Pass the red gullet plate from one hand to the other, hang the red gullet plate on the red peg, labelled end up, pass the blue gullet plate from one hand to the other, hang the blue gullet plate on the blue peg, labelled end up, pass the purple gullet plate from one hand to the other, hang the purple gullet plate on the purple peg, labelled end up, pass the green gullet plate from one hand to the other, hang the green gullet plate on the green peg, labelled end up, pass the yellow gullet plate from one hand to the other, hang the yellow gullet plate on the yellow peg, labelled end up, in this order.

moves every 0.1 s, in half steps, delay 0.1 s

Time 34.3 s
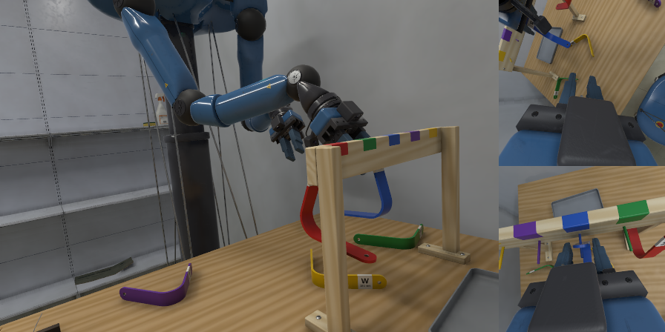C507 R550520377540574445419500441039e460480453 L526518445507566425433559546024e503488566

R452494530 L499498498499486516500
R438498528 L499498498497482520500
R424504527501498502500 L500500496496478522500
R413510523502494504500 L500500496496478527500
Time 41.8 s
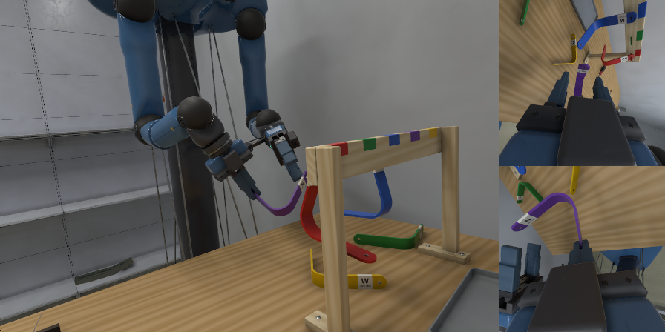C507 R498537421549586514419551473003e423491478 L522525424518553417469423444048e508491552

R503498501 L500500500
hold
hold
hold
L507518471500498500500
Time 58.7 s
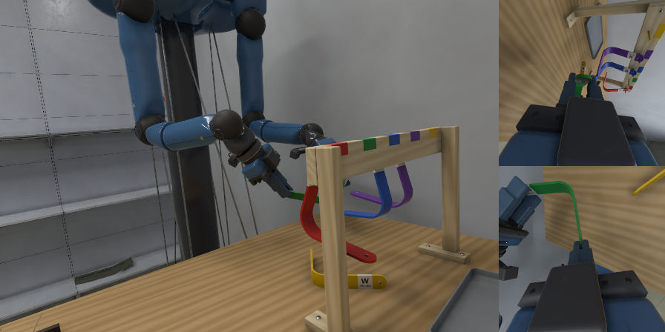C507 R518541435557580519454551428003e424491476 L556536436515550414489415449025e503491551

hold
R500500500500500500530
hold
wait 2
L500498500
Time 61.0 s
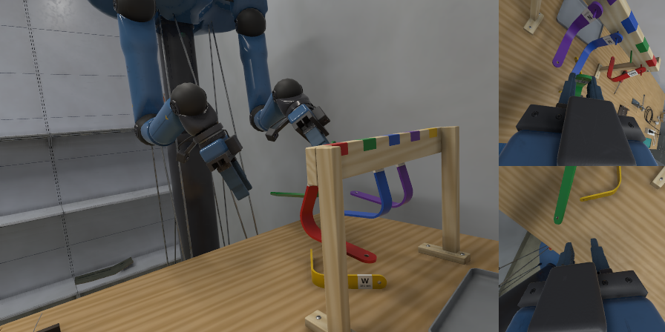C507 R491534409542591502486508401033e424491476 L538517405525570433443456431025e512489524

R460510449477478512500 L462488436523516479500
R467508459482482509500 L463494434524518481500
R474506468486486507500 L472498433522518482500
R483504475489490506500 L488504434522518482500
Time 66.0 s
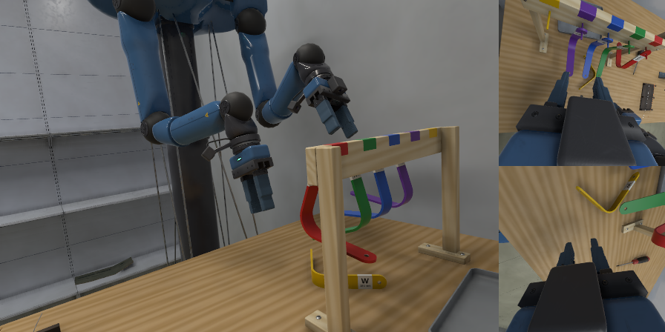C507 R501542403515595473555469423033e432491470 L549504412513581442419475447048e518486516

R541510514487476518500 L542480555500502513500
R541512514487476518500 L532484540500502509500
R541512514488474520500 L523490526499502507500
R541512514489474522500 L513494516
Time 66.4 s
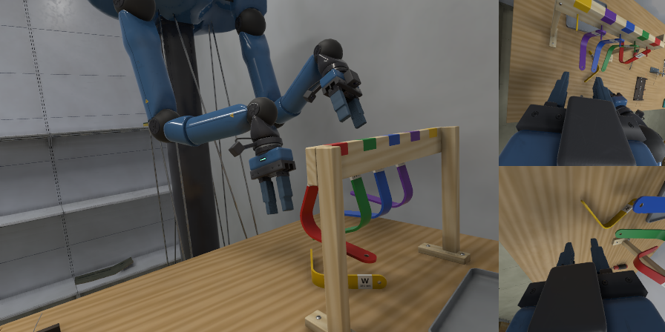C507 R511545406507593464573471438033e438490468 L559499424504581442421466448048e521487521

R541514514489476522500 L506498508501500502500
R539518514489476522500
R537520510489476522500
R529526503490476523500
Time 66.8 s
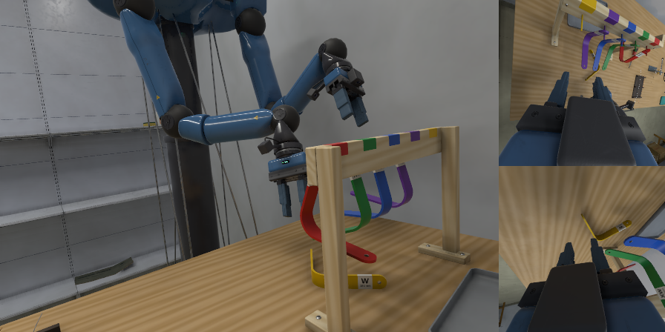C507 R521549409497590456589482459033e451486466 L561499427502581442422465449048e522487521

R521530498492476523500
R514528497492480520500
R509524495494484514500 L500498500
R504518495497488511500
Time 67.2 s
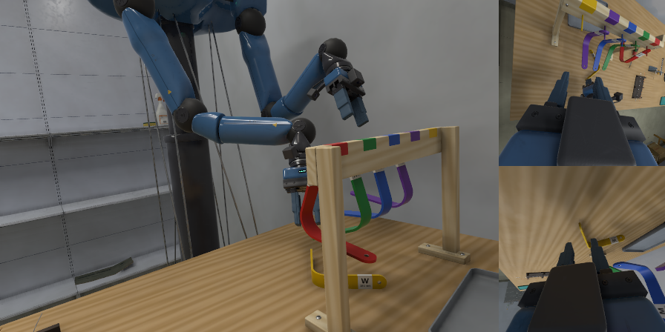C507 R526555409491585449597495475033e459483465 L561499427502581442422465449048e522487521

R502514495497492508500
R500508496
R499504498499498503500
hold
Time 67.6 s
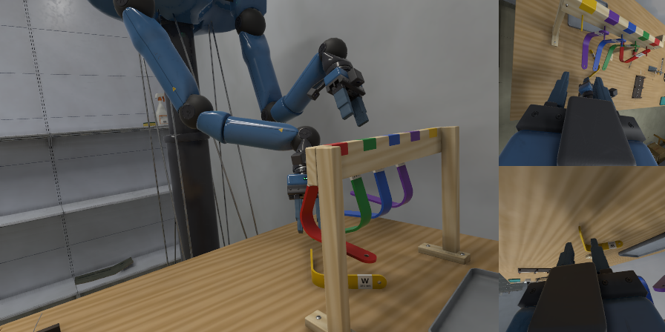C507 R526558408489584447598500480033e461482464 L561498427502581442422465449048e522487521

hold
hold
R495528482499500498500
R492556463
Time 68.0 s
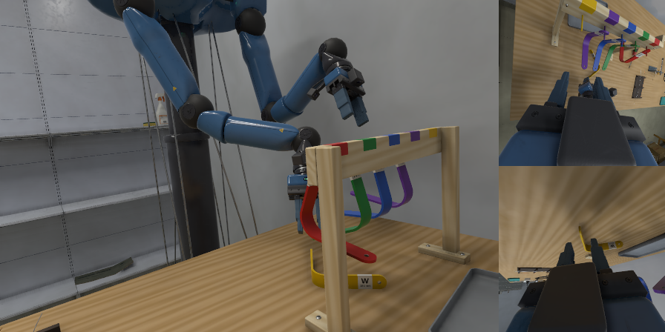C507 R525560406489584447598500480033e462481463 L561498427502581442422465449048e522487521

R492554463 L500500500
R495538473
R498520488
hold
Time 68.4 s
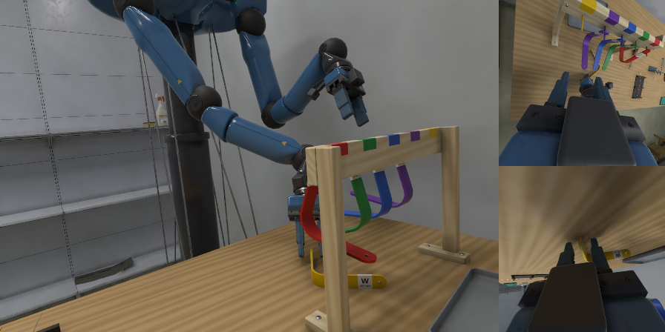C507 R524569400489584447598500480033e468477459 L561499426502581442422465449048e522487521

hold
hold
hold
hold
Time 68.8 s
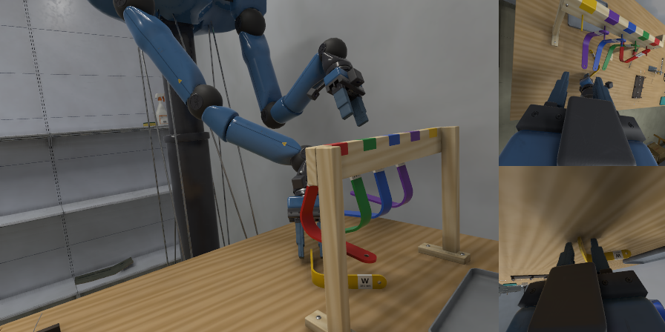C507 R524569401489584446598500480033e469477458 L561498427502581442422465449048e522487521

R500500500500500500466
hold
hold
hold
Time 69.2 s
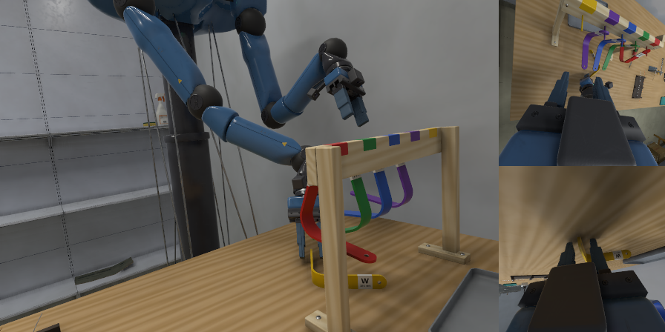C507 R524569400489584447598500480024e469477458 L561498427502581442422465449048e522487521

R500500500
hold
hold
hold
R498486510503498496500 L498500501501500502500
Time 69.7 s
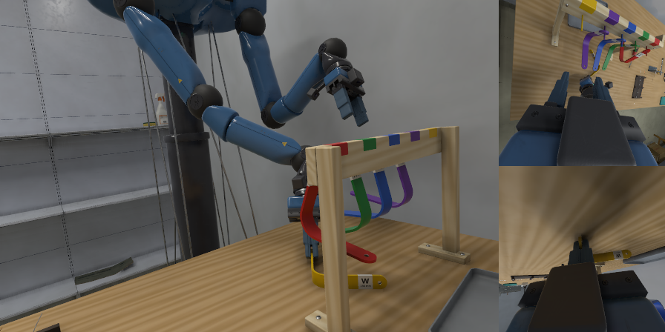C507 R524569401489584446598500480003e469477458 L561498427502581442422465449048e522487521

R498470522504498491500 L497502504
R494468537506496486500 L494502505500500504500
R491470552509494482500 L490502507501500506500
R487470566511492478500 L490502507503502505500
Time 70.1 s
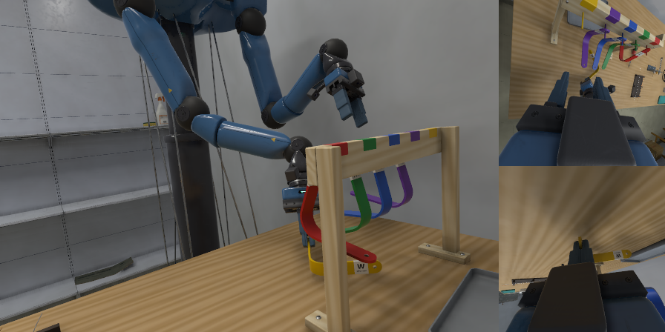C507 R524564407497587451598493482003e458483463 L560499427500581442423463448048e522488521

R486468573512492476500 L491504505503502505500
R482472577515492472500 L494506501502500508500
R478472579515490469500 L494506501502500508500
R476468578516490467500 L493506499501502506500
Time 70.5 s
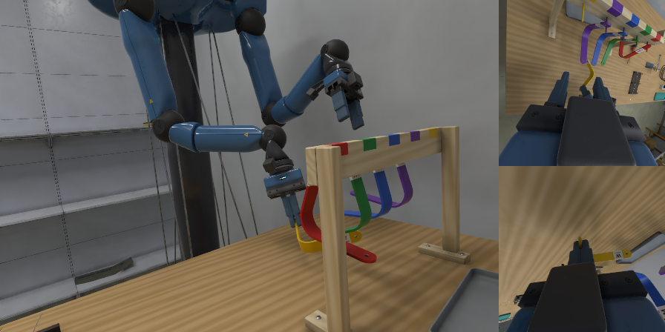C507 R520558423518590461596476487003e438490472 L558500428495582444424460448048e523487521

R476460576516490467500 L493508499501502506500
R483450567516490467500 L495508498502500508500
R492442558516490467500 L495508498504500507500
R509436543514490466500 L496508497504502507500
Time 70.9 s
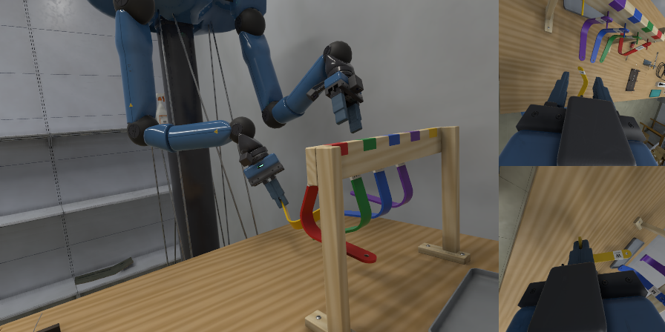C507 R515548439543587474588454490003e417491479 L557502428490583445426457448048e523487521

R526434527514490466500 L497506495501502506500
R541432514515490468500 L497506495501500506500
R551432503515490468500 L497508495502500508500
R549440495512492471500 L498508496
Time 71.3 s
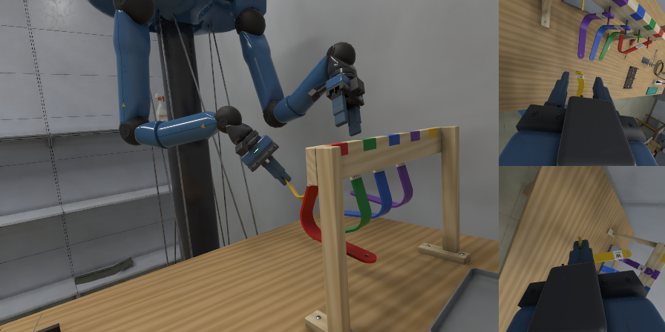C507 R522534445564575488575434490003e410490483 L556504427485583446428454448048e524487520

R541454492508494476500 L499506498502500504500
R532466492506496481500 L497502499502500504500
R524476494505498488500 L497500499
R514484497503500492500 L497500499501500502500
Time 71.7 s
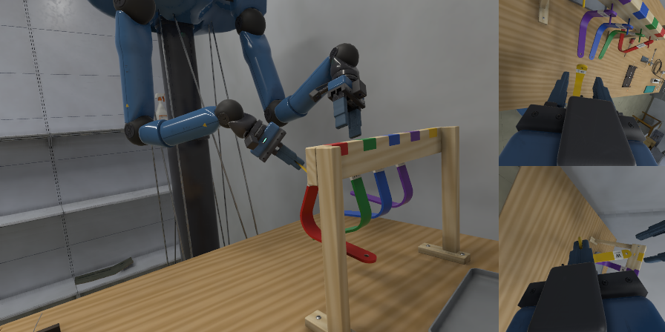C507 R530524443576565496564424488003e414491482 L556505426483583447430452448048e525486519

L500500500
hold
R500498500
R500498500499498498500
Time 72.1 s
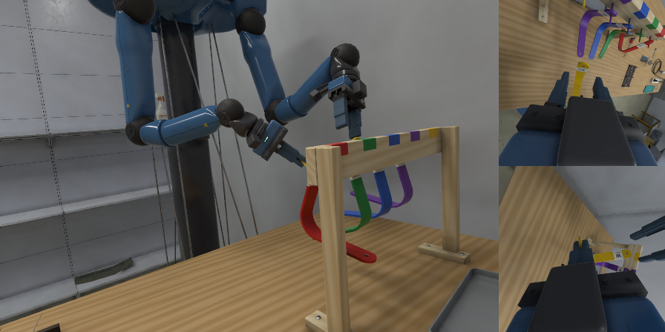C507 R532523443578563496562423488003e415491482 L556505426482583448430452447048e525486518

hold
hold
L492530481498502501500
L486558464497504499500
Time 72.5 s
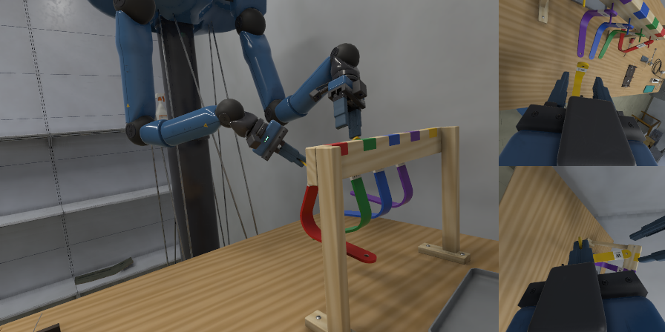C507 R532523443578562497562422488003e415491482 L556506425482583447430452448048e525486518

L486556464
L491538473
L495520487
hold
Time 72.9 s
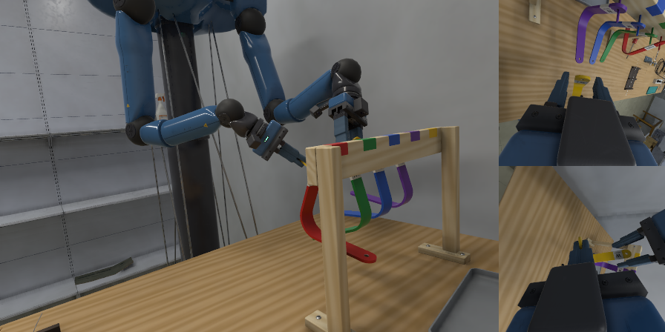C507 R532523443578563497562422488003e415491482 L553517419481583447429452449048e524486517

hold
hold
L498500501500500500460
L500500500500500500460
L500498500500500500460
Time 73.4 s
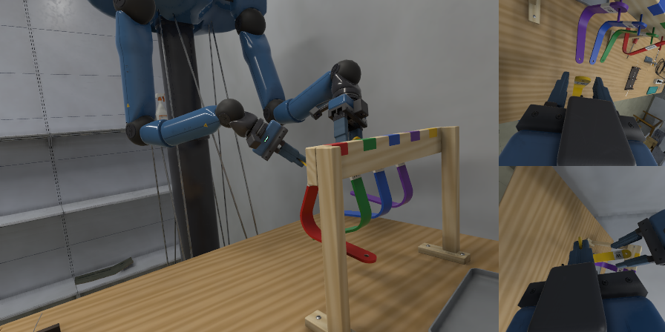C507 R532523443578563497562422488003e415491482 L553517419482583447429452449048e524486517

hold
L498498501500500500465
L498500501
hold
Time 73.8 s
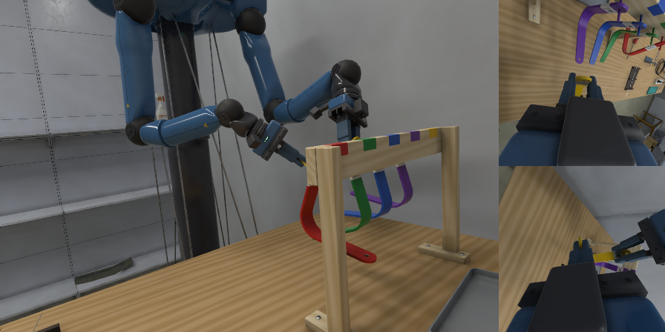C507 R532523443578562497562422488003e415491482 L553517419482583447429452449025e524486517

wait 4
R501498502500500500530
hold
hold
hold
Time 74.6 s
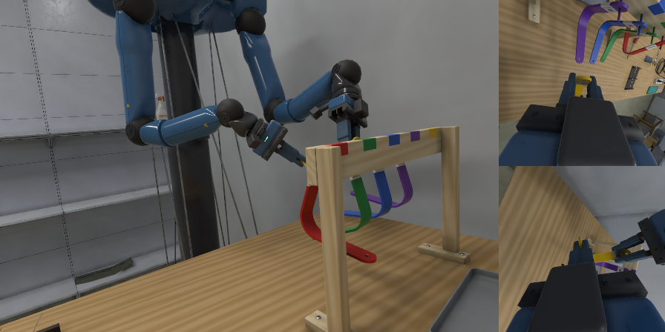C507 R532523443578563497562422488009e415491482 L553517419481583447429452449025e524486517

hold
hold
R491494500 L506498499499500498500
R479484500 L516502496502500495500
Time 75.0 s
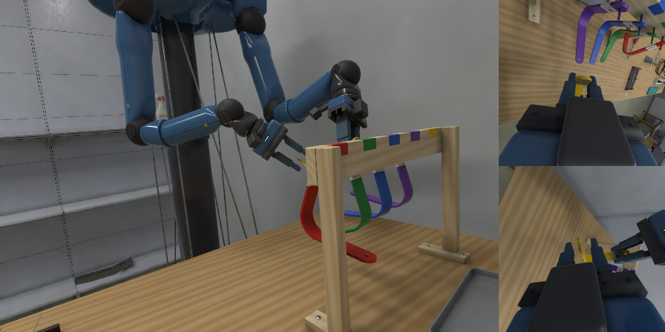C507 R532523443578562497562422488033e415491482 L553517419482583447429452449025e524486517

R467474502 L523502492502498487500
R456468503 L527500491502498483500
R456464503 L531498486502498478500
R458466502 L536498483502496474500
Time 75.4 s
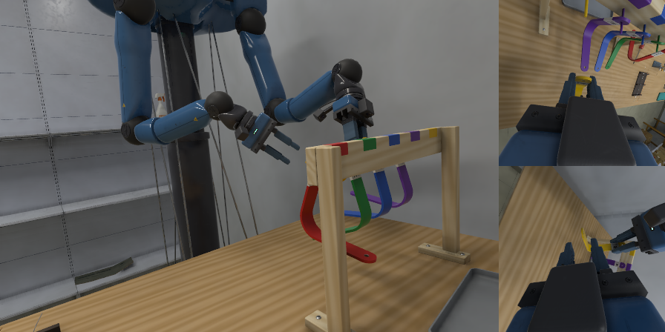C507 R524517443578563497562422488033e410490485 L559518416491585448424460448025e525485515

R465472502 L535498481503496471500
R473478501 L532500479504496469500
R483486502 L533500476504496469500
R491494500 L531500473504496469500
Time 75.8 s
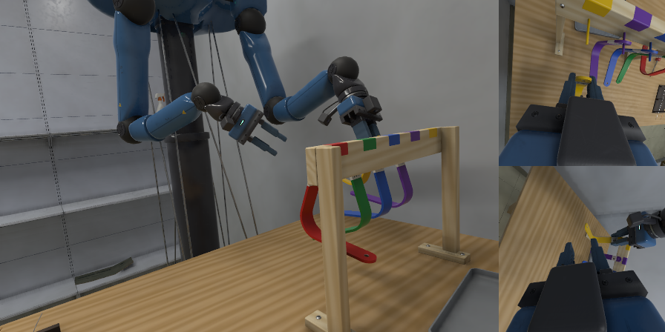C507 R516511444578563497562422488033e405489489 L567518411515585450418482445025e524484511

R497498499 L527498474504496473500
L522500477503496480500
L517500480502498486500
L513500486501500488500
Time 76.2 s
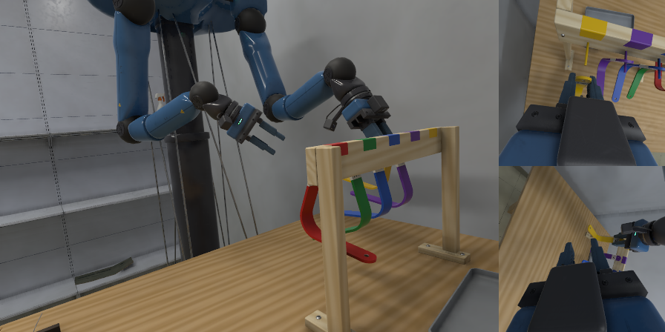C507 R516511443578562497562422488033e405489489 L572518406529583453418496443025e524482507

L509500491
L503500494
L503498496500498500500
hold
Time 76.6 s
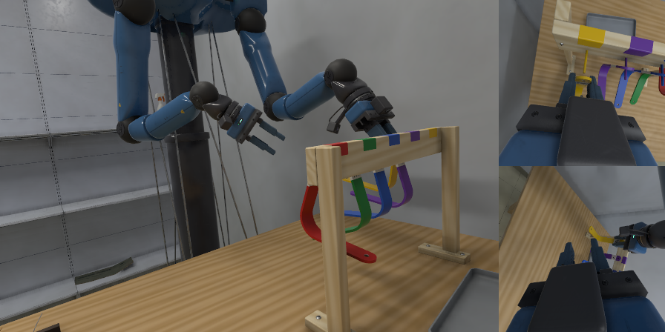C507 R516511443578563497562422488033e405489489 L574519404533582453418500443025e524481505

hold
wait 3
L499498503
hold
hold
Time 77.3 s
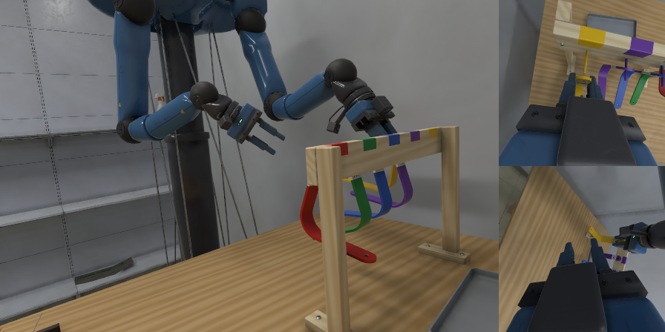C507 R516511443578562497562422488033e405489489 L574519404533582453418500442025e524481505

hold
L503498496499500498500
L505500493
L506502490
L508502489499500498500
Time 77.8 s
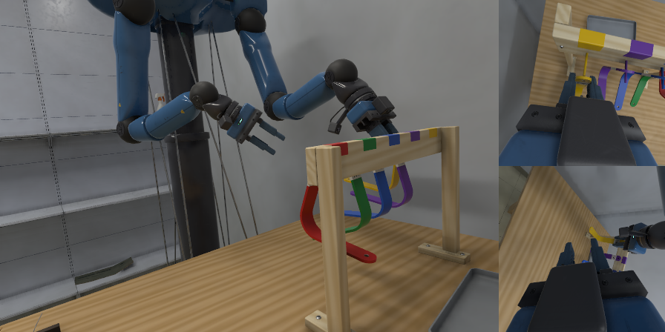C507 R516511443578562497562422488033e405489489 L575519403534581452418500442025e525481504

L510500485496502497500
L512500485493502495500
L513500482488500490500
L512502485485500490500
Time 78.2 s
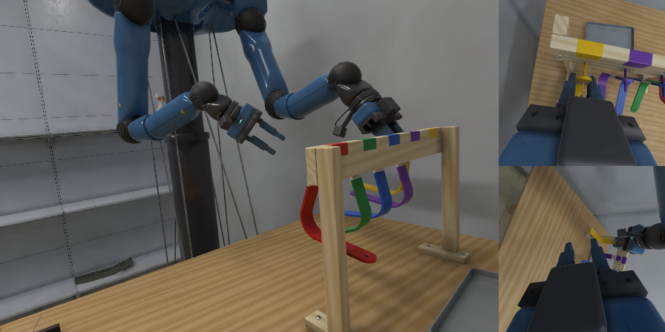C507 R516511443578563497562422488033e405489489 L578520399536578449418501443025e525480503

L504498491490500494500
hold
L500498500
hold
R500498500500500500510 L500498500500500500519
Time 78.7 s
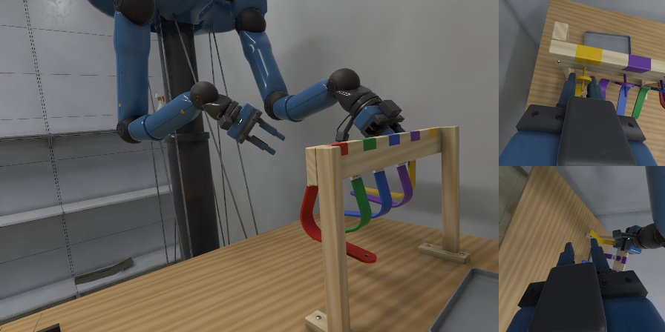C507 R516511443578562497562422488033e405489489 L579520398539573445418500443025e525481504

hold
hold
R498500501
hold
hold
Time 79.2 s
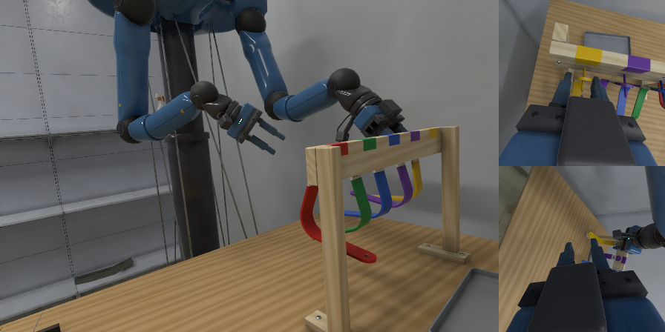C507 R516510443578562497562422488033e405489489 L579520398539573444418500443044e525480504

hold
hold
L497500504
L490494515
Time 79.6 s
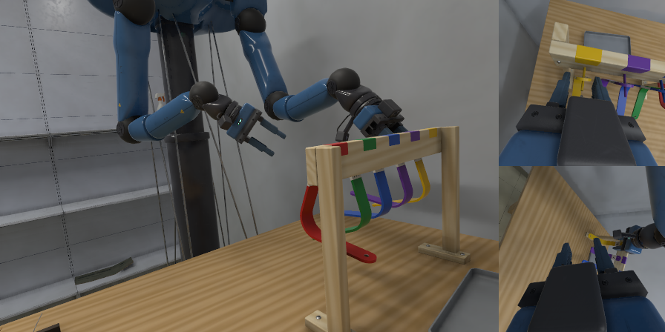C507 R516511443578563497562422488043e405489490 L579520398539573444418500443044e525481504

L481488528
L473484539
L468480546
L461474554
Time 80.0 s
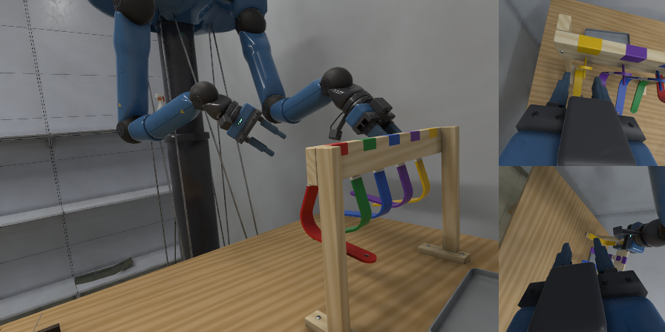C507 R516511443578563497562422488043e405489490 L575517403539573445418500443044e522483509

L457468556
L463470549
L471476540
L479482529
